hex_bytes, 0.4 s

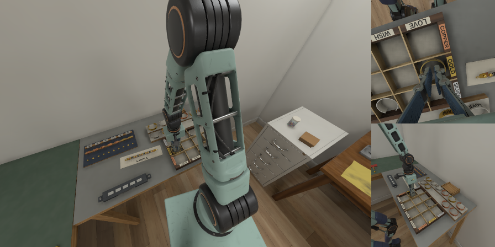R -56 644 378, 0 100 0, -90 0 -43, 9. Camera 683, 0 75 66, 100 0 0

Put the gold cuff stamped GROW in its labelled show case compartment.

5738175E680E81E839EEB
